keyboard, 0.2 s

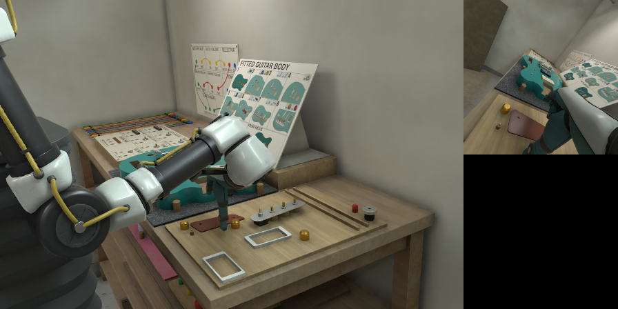R -62 384 851, -19 94 29, -28 -33 90, 72, tips 15 -13 123, 15 105 124, 6 44 74, -10 40 66, -22 39 59. Base. Camera 1272, -2 30 95, 100 7 0

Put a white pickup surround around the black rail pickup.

> d7 r9 s7 k1 l1 x21 thumb 0 16 -1 index 0 -13 1
